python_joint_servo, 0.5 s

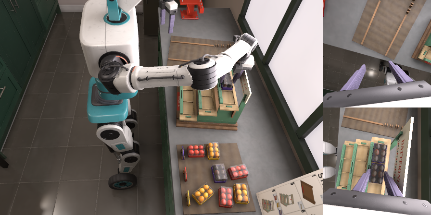R joints 110 22 -115 72 -60 71 142, 566 -97 1019, 4 20 -98, 98 -18 0, 50. L joints 91 82 -77 127 98 -101 66, 330 350 1029, 0 0 -100, 34 -94 0, 86. Torso joints 398. Base. Camera 117 -841 1816, 11 60 -79, 99 -13 4
right.servo_j([1.920, 0.388, -2.006, 1.257, -1.039, 1.237, 2.487])
right.gripper.move(0.050)
left.servo_j([1.588, 1.436, -1.342, 2.222, 1.719, -1.767, 1.148])
left.gripper.move(0.086)
torso.move(0.398)
base.move(0.000, 0.000, 0.000)

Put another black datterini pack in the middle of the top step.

right.servo_j([1.915, 0.389, -2.008, 1.259, -1.042, 1.230, 2.487])
right.gripper.move(0.065)
left.servo_j([1.587, 1.435, -1.342, 2.221, 1.719, -1.767, 1.148])
